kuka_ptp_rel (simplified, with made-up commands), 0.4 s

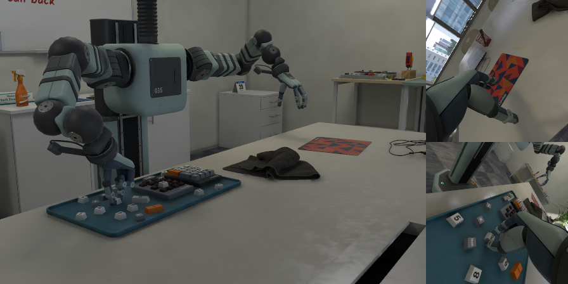R joints 112 50 -9 52 -65 -79 -89, 425 -465 17, 1 1 -100, -21 98 1, 5, tips 13 25 105, 13 49 106, 5 37 57, -8 34 51. L joints 132 97 78 132 83 3 -59, 377 377 128, 1 0 -100, -100 8 -1, 77, tips 12 6 104, 17 -82 106, 4 -85 105, -11 -85 102. Torso joints 590. Base. Camera 1171 -1070 334, -61 77 -20, 78 62 -1

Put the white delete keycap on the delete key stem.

R: PTP_REL {A1 6.34, A2 -1.14, A3 -4.26, A4 3.41, A5 -2.68, A6 -0.11, A7 3.84}
R: GRIP(0.0)
R: SET_middle({middle_x 0.1, middle_y 0.1, middle_z -2.3})
R: SET_ring({ring_x 0.0, ring_y 1.0, ring_z -0.7})
L: PTP_REL {A1 0.04, A2 0.15, A3 0.04, A4 0.06, A5 0.04, A6 -0.02, A7 -0.07}
L: GRIP(76.9)
